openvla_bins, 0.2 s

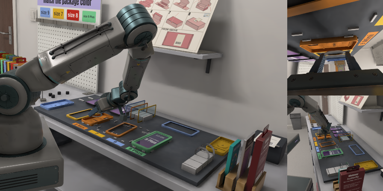R -208 75 1187, -66 43 61, -61 15 -77, 54. Base. Camera 1223, 9 -96 -26

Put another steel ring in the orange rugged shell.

127 135 130 128 128 128 120 128 128 128
